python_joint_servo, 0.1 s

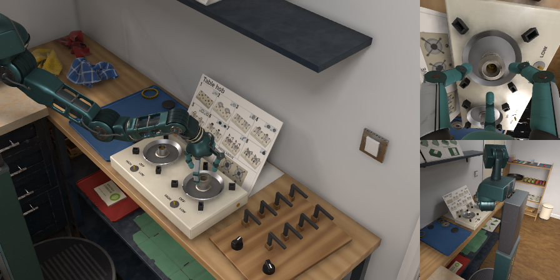R joints 57 53 60 21 -79 149, 442 -493 131, 1 -1 -100, -91 40 -1, 76, tips 0 -46 153, 41 24 152, -39 23 153. Torso joints 689. Base. Camera -404 -1516 1343, 51 59 -63, 76 -66 0
arm.servo_j([1.002, 0.934, 1.047, 0.373, -1.376, 2.597])
arm.gripper.move(0.076)
arm.move_thumb(0.000, -0.046, 0.153)
arm.move_index(0.041, 0.024, 0.152)
arm.move_middle(-0.039, 0.023, 0.153)
torso.move(0.689)
base.move(0.000, 0.000, 0.000)

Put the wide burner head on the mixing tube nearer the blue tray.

arm.servo_j([0.963, 0.835, 1.278, 0.392, -1.522, 2.608])
arm.gripper.move(0.101)
arm.move_thumb(0.000, -0.058, 0.153)
arm.move_index(0.053, 0.030, 0.152)
arm.move_middle(-0.050, 0.029, 0.152)
